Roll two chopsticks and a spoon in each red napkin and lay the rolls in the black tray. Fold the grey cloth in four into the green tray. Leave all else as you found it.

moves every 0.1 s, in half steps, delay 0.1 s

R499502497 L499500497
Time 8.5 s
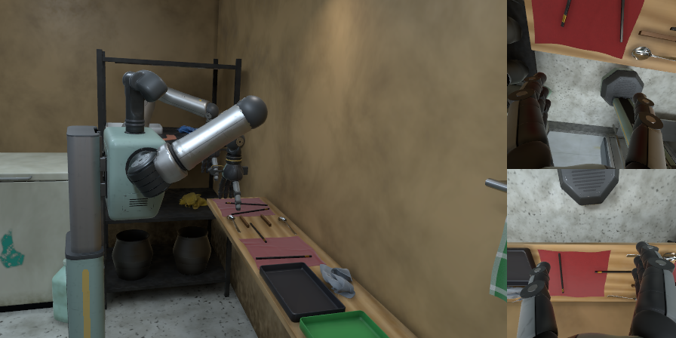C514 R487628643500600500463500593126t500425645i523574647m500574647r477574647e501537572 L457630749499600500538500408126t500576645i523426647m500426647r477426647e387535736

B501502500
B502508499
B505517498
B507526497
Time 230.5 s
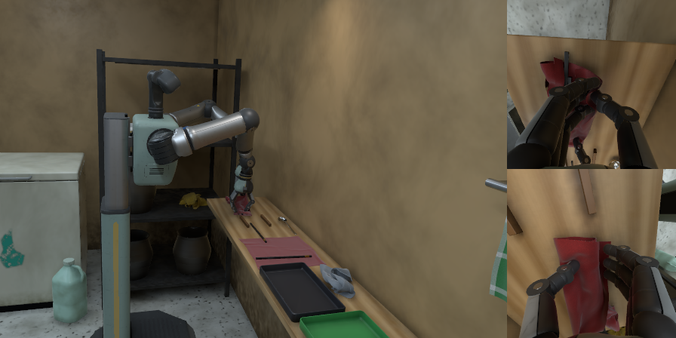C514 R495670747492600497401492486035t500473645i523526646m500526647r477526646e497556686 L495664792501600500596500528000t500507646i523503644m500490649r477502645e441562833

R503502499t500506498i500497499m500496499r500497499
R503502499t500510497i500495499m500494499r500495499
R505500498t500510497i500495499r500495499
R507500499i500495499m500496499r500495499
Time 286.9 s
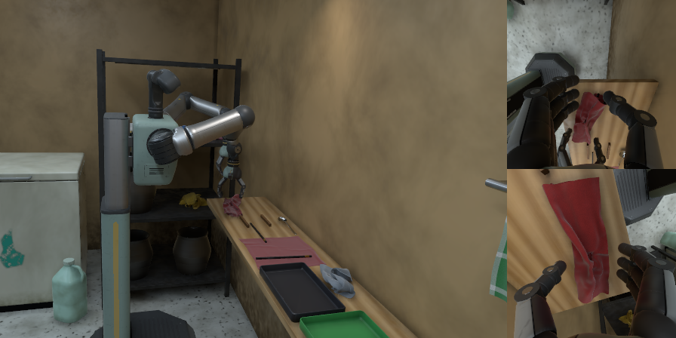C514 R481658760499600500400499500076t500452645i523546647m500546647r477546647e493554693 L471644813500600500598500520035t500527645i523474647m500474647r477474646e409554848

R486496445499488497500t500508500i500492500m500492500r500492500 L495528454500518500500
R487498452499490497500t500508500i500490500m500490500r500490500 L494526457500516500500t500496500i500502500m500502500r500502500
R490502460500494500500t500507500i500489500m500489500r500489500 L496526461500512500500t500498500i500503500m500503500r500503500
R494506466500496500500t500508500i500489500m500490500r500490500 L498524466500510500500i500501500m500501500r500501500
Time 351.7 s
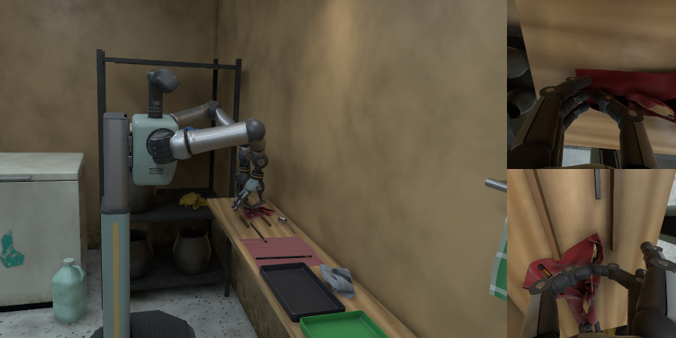C514 R507665733487599497405487473000t500491628i523579645m500507630r477579645e503565669 L496671786500600504531504405003t500511645i523491647m500490647r477491646e448562826

R506500478
R506500478 Lt500515505
R505500480t500506497i500499500m500491495r500499501
R504500482
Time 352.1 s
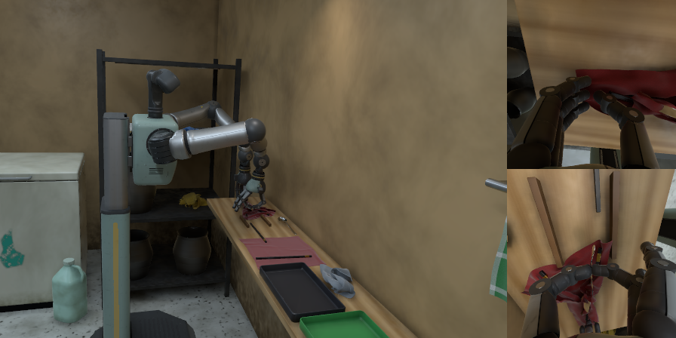C514 R508665729487599497405487472000t500491628i523578645m500507630r477579645e504564664 L496671786500600504531504405004t500512645i523491647m500490647r477491646e448562826

R505500485 Lt500513504
R504500486
R502500490 Lt500512504
Rt500507496m500491495
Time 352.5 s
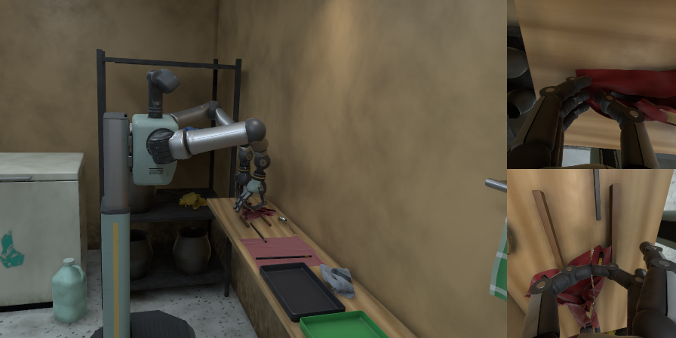C514 R509664726487599496405487473000t500492629i523578645m500506630r477578645e504564662 L496671786500600504531504405004t500512645i523491647m500490647r477491646e448562826

hold
Lt500511505
hold
hold
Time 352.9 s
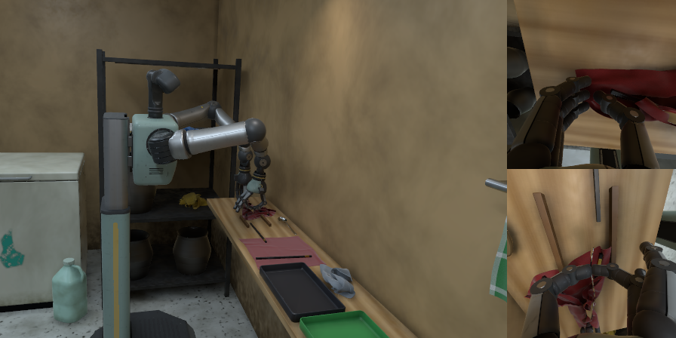C514 R509664726487599496405486473000t500492629i523578645m500506631r477578645e504564662 L496671786500600504531504405004t500511645i523491647m500490647r477491646e448563826

Lt500511504
Lt500511504
Lt500510504
hold
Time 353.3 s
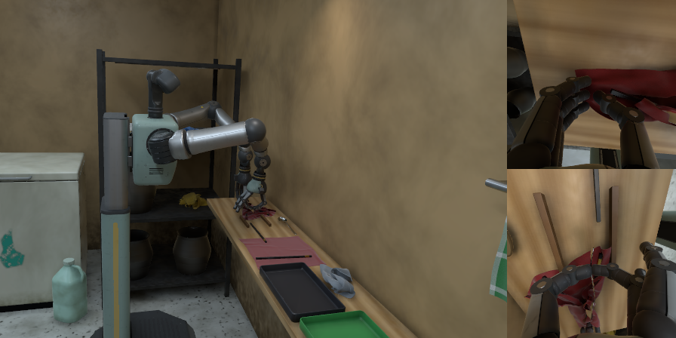C514 R509664726487599496405486473000t500492629i523578645m500506631r477578645e504564662 L496671786500600504531504405003t500511644i523491647m500490647r477491646e448563826

hold
hold
Lt500509504
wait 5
Lt500508504
hold
hold
Rt500507494m500491495
hold
hold
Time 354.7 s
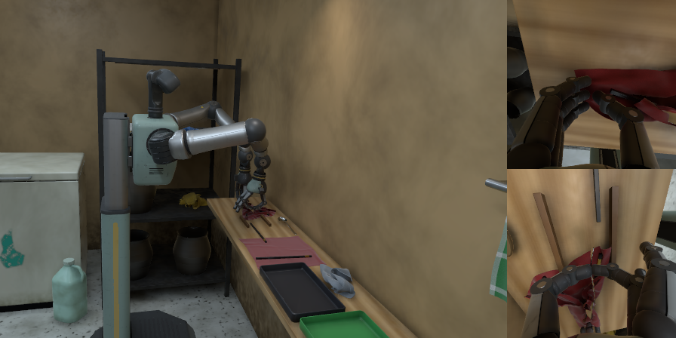C514 R509664726487599496405486473000t500492629i523578645m500506631r477578645e504564662 L496671786500600504531504405003t500510644i523491647m500490647r477491646e448563826

hold
hold
Lt500509505
hold
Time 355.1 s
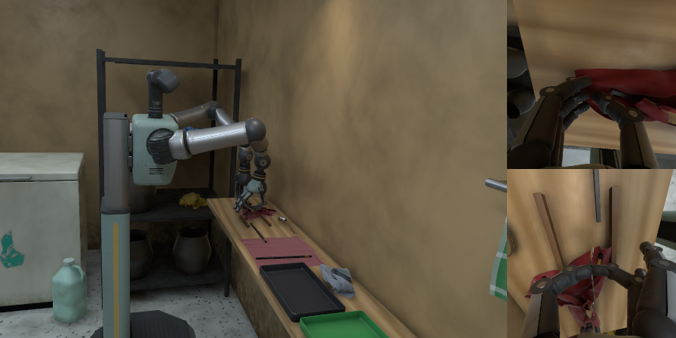C514 R509664726487599496405486473000t500492629i523578645m500506631r477578645e504564662 L496671786500600504531504405002t500510644i523491647m500490647r477491646e448563826

hold
Lt500509504
hold
hold
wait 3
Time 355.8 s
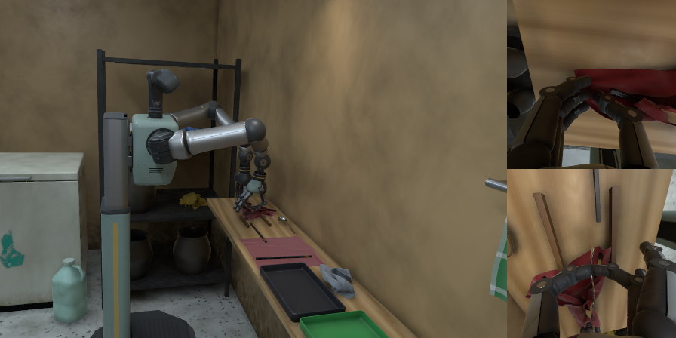C514 R509664726487599496405486473000t500492629i523578645m500506631r477578645e504564662 L496671785500600504531504405002t500510645i523491647m500490647r477491646e448563826

Rm500492496
hold
R502502496 Lt500510503
R502500492 L494520504
R504500486
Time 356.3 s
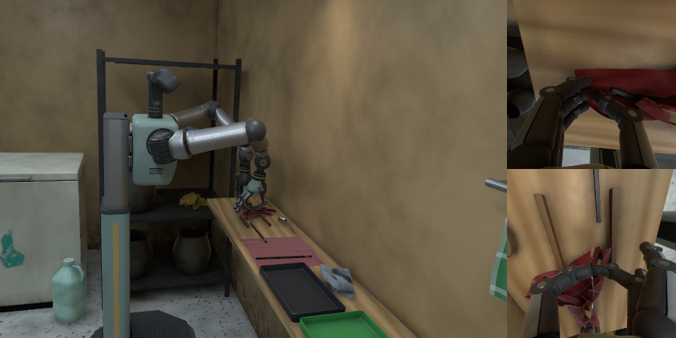C514 R509664725487599496405486473000t500493628i523578645m500507631r477578645e504564662 L496671786500600504531504405002t500510645i523491647m500490647r477491646e448563826

R505500485 L492518503
R507500481t500505498m500489493 L492516503
R507498481
R505498480t500505498
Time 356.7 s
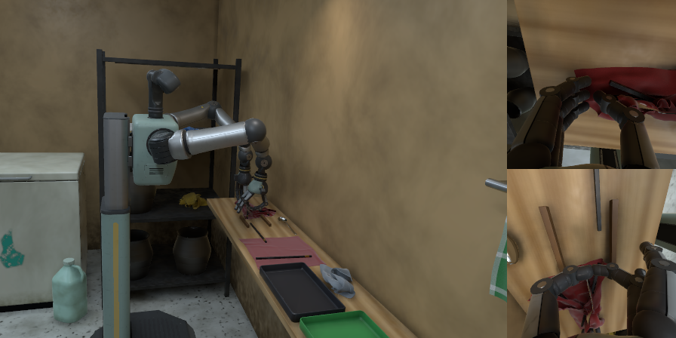C514 R511663721487599496405486473000t500493628i523578645m500506631r477578645e504563658 L496671786500600504531504405004t500512644i523491647m500490647r477491646e448562826

R505500480 Lt500508504
R506500483 Lt500507504
R505500485
R505500485
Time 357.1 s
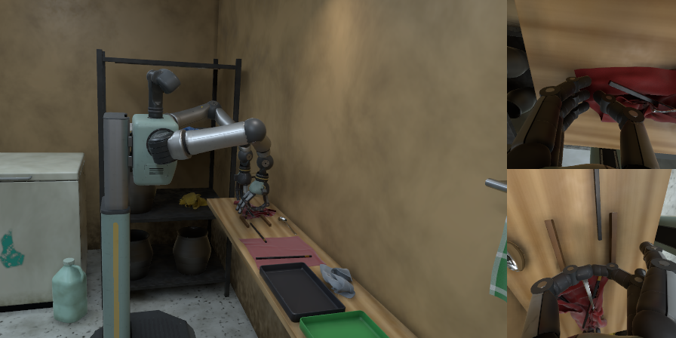C514 R512663717487599496405486472000t500494628i523578645m500506631r477578645e503563654 L496671786500600504531504405003t500511645i523491647m500490647r477491646e448562826

R504500486 Lt500507503
R502500492t500501500i500495502m500497498r500497501
Rt500499500i500503499m500498498r500502498
Ri500508497m500498498r500507496 L495518502t500507503
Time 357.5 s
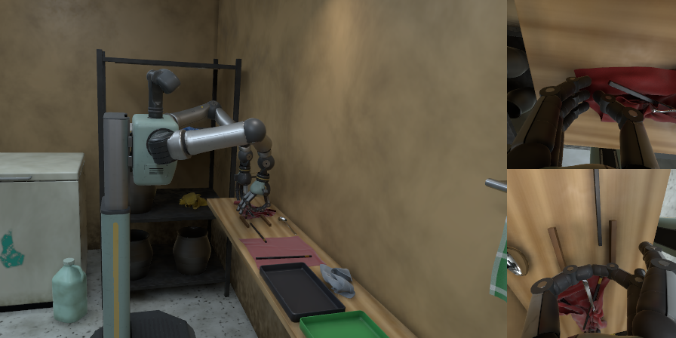C514 R513663715487599496405486473000t500493628i523576646m500506631r477576646e503563652 L496671786500600504531504405003t500511645i523491647m500490647r477491646e448562826

Ri500511495m500498498r500511495
Ri500509495r500509495
Rr500506497
Ri500504497r500504498 Lt500507503
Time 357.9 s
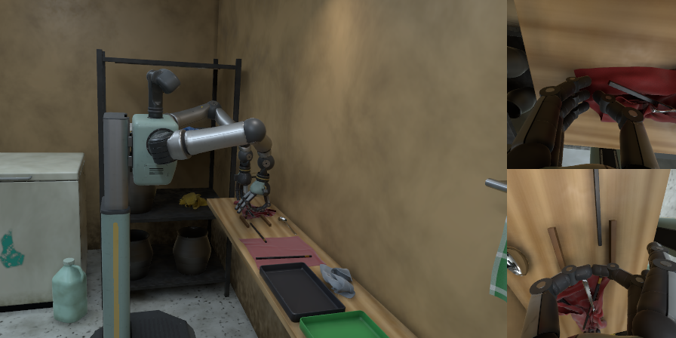C514 R513663715487599496405486473000t500492628i523588640m500507631r477587640e503562652 L496671786499600504531504405003t500511645i523491647m500490647r477491646e448562826

Rr500503498
Ri500502499
hold
Lt500506502
hold
R500502500
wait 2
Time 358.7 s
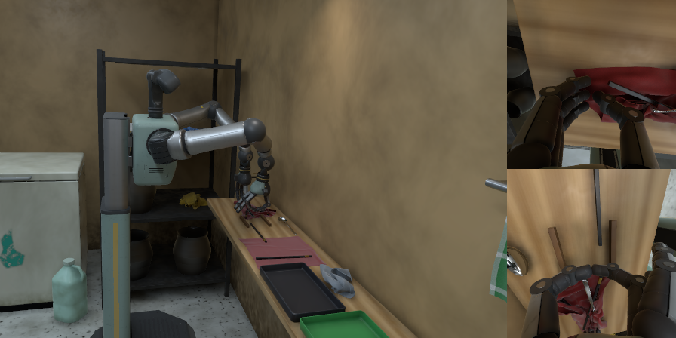C514 R513663715487599496405486473000t500492628i523591638m500507631r477590638e503562652 L496671786499600504531504405003t500511644i523491647m500490647r477491646e448563826

hold
Rm500497498 Lt500506503
hold
Rt500501500 Lt500506504
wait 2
Lt500507503
Lt500507503
hold
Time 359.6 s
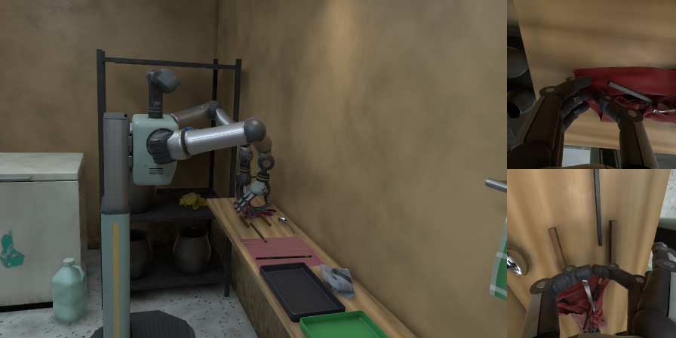C514 R513663715487599496405486473000t500492628i523591638m500507631r477590638e503562652 L496671786499600504531504405002t500510645i523491647m500490647r477491646e448562826

hold
hold
hold
hold
hold
Lt500508503
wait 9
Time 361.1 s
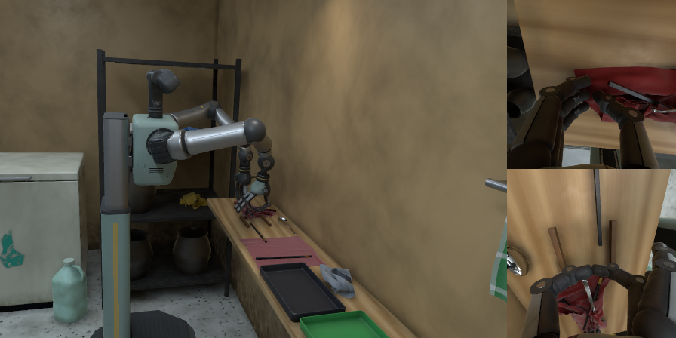C514 R513663715487599496405486473000t500492628i523591638m500507631r477590638e503562652 L496671786499600504531504405003t500511645i523491647m500490647r477491646e448562826

hold
R498500504 L494506504499500502500t500509503i500499500m500499500r500498500
R497498505t500500499i500502498m500498499r500503499 L494492504497500501500t500510503i500498500m500498500
R496494509t500496500i500507495m500503499r500508495 L495478502496500498500t500509502i500497500r500497500
R494492508501500498500t500496501i500511492m500503500r500510492 L495468502495500497500t500503500i500498500
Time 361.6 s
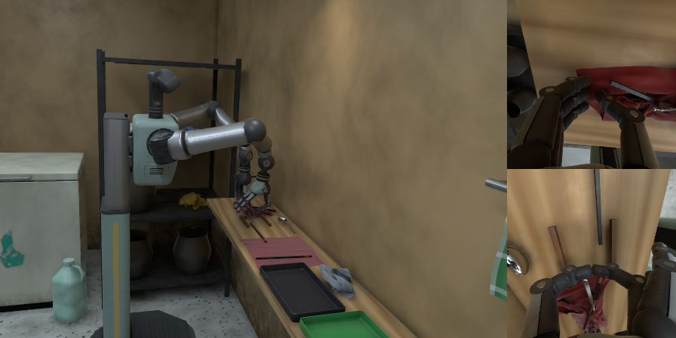C514 R513662716487599496405486473000t500492628i523591638m500507631r477592638e503562653 L495670786499600503531503405009t500516646i523490647m500490646r477490646e447562827

R494492508t500493501i500509493m500506500r500506495 L495466502t500498498i500498500m500498500r500498500
R496492509t500497501i500505495m500503501r500504496 L496470503498500499500t500496498i500498500m500498500
R498494510501500498500t500495500m500505500 L498478504498496499500t500499498i500497500m500496500r500497500
R495492511t500498500m500502500r500504496 L497480507500492500500t500499499m500498500
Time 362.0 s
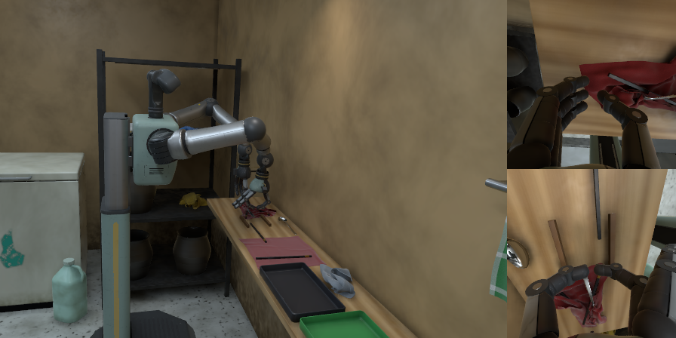C514 R512660718488599497405487473007t500487629i523599632m500512631r477598633e503561654 L495662787500600500531500405012t500517645i523487647m500487647r477487646e443558830

R494492513501500498500t500496500i500502498m500504500r500504496 L494482508500488500500t500502500i500496500m500496500r500496501
R495492511t500499500m500501500r500507494 L491482509500484500500i500498500m500498500r500498500
R495490511501500498500t500496500i500502498m500504500 L490484511500478500500t500504500i500496500m500496500r500496500
R494490513t500498501m500501500r500504496e495486511 L490484513500474500500t500502500i500499500m500499500r500499500
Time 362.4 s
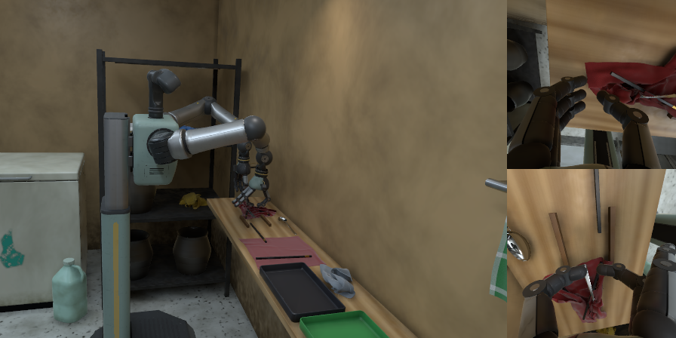C514 R512658721489599497405489472013t500484628i523598634m500515631r477600631e503560656 L494658789500600500542500409017t500518645i523484647m500484647r477484646e440557832

R494490513501500498500t500495501i500502498m500504500r500501499 L489484515500470500500t500504500i500496500m500496500r500496500
R494490513t500499500m500501500 L489486515499468502500t500501500i500498500m500498500r500498500
R494490513501500498500t500496500m500504500 L488486516499466502500t500504500i500495500m500495500r500495500e485490508
R495492511t500499500m500501500 L488486516500466500500t500501500i500499500m500499500r500499500
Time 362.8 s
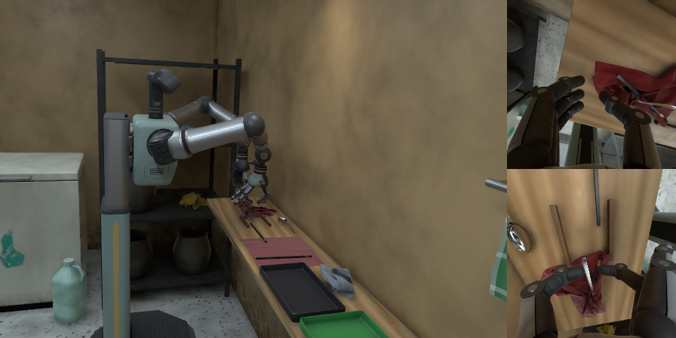C514 R511655724490599498404490472019t500481629i523596635m500518631r477603629e502558657 L492655792500600500559500419022t500521645i523481647m500481647r477481646e437557834

R495492511501500498500t500496500i500505496m500504500 L488486516500466500500t500505500i500496500m500496500r500496500
R494490513t500499500m500501500 L488488516500464500500t500502500i500499500m500499500r500499500
R494490513501500498500t500496500m500504500 L488490516500462500500t500505500i500496500m500496500r500496500
R495492511t500499500i500504496m500501500 L488490516500464500500t500501500i500499500m500499500r500499500
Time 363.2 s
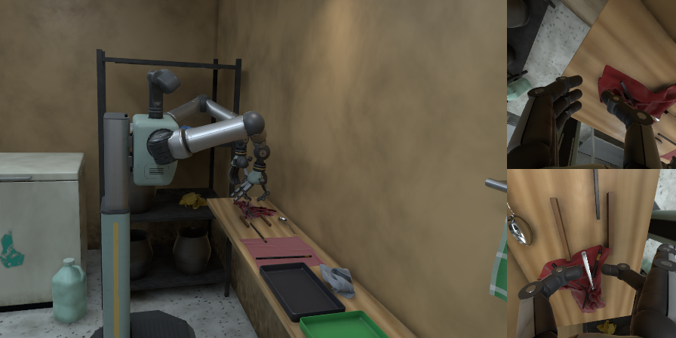C514 R510653727491600498404491472024t500478629i523598633m500521631r477603629e502557659 L490652796500600500578500438029t500524645i523477647m500478647r477478646e433555837

R496492509499500497500t500496501i500503497m500504500 L489490515500466500500t500504500i500496500m500496500r500496500
R496492509t500499501i500503497m500501500 L489490515502468501500t500501500i500499500m500499500r500499500
R497494507501500498500t500495500m500504500 L490492513500472500500t500504500i500496500m500496500r500496500e488486501
R497494507t500499500m500501500 L490492511500474500500t500501500i500499500m500499500r500499500e488476497
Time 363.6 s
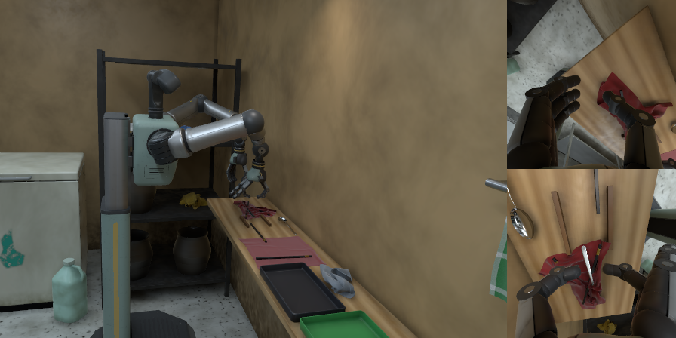C514 R509651730493600498404492472030t500476629i523599632m500523631r477603629e501555662 L487649800500600500593500464035t500527645i523474647m500475647r477475647e428555840

R497494507t500496500m500503500 L489492508500476500500t500504500i500496500m500496500r500496500e489484499
R496496505t500493501m500506500e494486508 L492494507500482500500t500506500i500494500m500494500r500494500
Rt500491501m500508501 L496496505500490500500
Rt500493501
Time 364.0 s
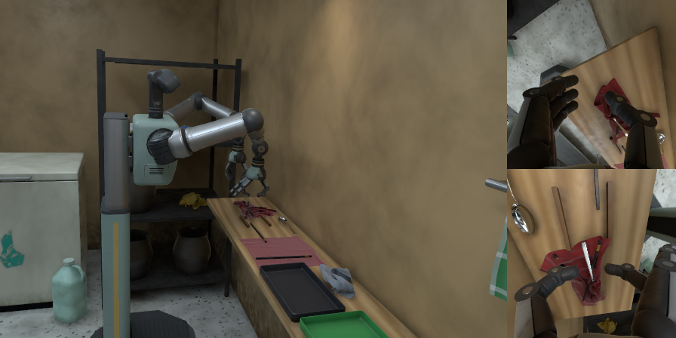C514 R509650731493600498404493472037t500472629i523599632m500527631r477603629e500554663 L486647802500600500598500478042t500530645i523471647m500471647r477471647e426553840

Rt500496501i500504496
hold
hold
R498500499
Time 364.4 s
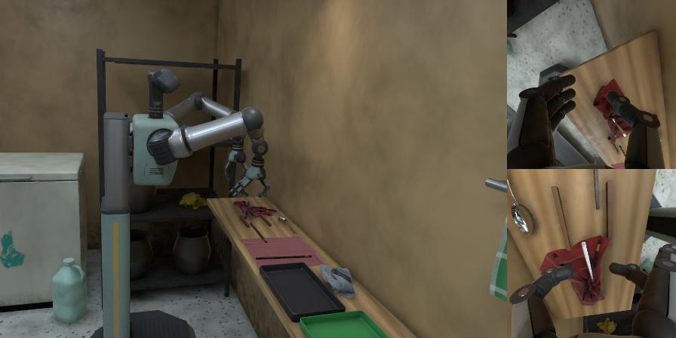C514 R509649731493600498404493472050t500465630i523600632m500533632r477603629e500553663 L486647802500600500598500479049t500534645i523467647m500467647r477467647e426553840

Rt500499502i500503498m500502502r500498501
Rt500491509i500496503m500511509r500492506
Rt500477514i500489508m500525514r500483512
Rt500467512i500477513m500532512r500477514
Rt500470507i500479512m500527506r500479512
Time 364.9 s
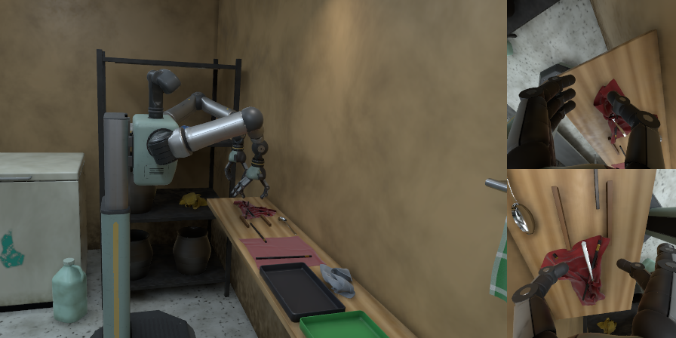C514 R509649731493600498404493472095t500445644i523589639m500558646r477587640e500553663 L486647802500600500598500479049t500534645i523467647m500467647r477467647e426553840

Rt500481501i500485507m500515501
Rt500491499m500506500
hold
Rr500499500
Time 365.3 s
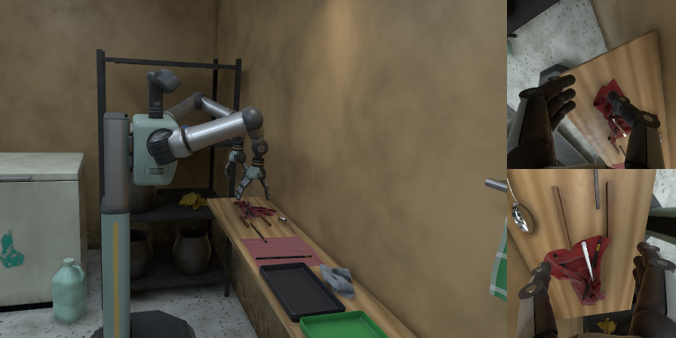C514 R509649731493600498404493472126t500426645i523574646m500573647r477575647e500553663 L486647802500600500598500479049t500534645i523467647m500467647r477467647e426553840

R496502498501502498500t500502500i500496501m500497500r500496500 L497502496500498500500t500501500i500499500m500499500r500499500
R494504499t500503501i500498501m500499500r500498500 L497506492500494500500
R492506498501502498500t500501500i500499500 L499508488500492500500t500502500
R489508499t500503500i500496500m500498500r500498500 L498508486500490500500i500499500m500499500r500499500
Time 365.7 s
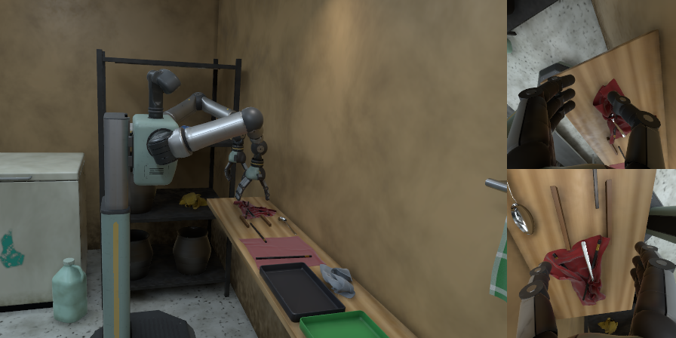C514 R508650731494600499404494474126t500427646i523572647m500572647r477572647e500553662 L485648801500600500599500483050t500535645i523467647m500467647r477467647e427553840

R487508498501504498500t500504500m500493500r500496500 L497508483500488500500
R487508498i500496500m500494500r500496500 L497510483500488500500i500499500m500499500r500499500
R486508498501504498500t500505499i500495499m500496499r500494499 L498512481500488500500t500501500i500499500m500499500r500499500
R486508498501504498500t500508499m500497499r500496499 L498512481500486500500i500499500m500499500r500499500
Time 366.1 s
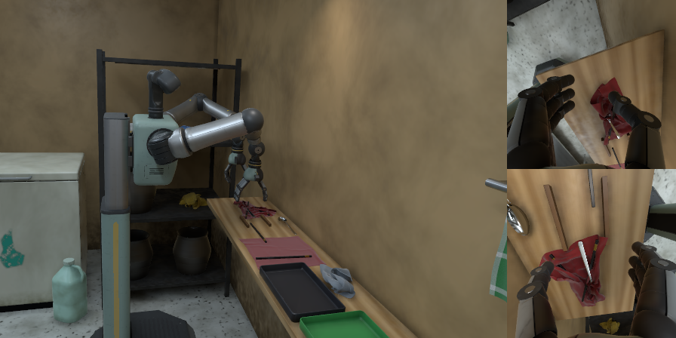C514 R505651731495600499403495476116t500432646i523566647m500565647r477566647e501554662 L485650798500600500600500492052t500536645i523466647m500466647r477466647e429554839

R486510498501504498500t500509499i500495499m500495499r500495499 L497510479500484500500t500502500i500499500m500498500r500498500
R485510499499504497500t500508500i500495500r500495500 L497512479500484500500i500499500
R485508499499506497500t500507500i500494500m500494500r500494500 L498512481500484500500i500498500
R485508499501504498500t500506500i500494500m500494500r500494500 L499512479500484500500
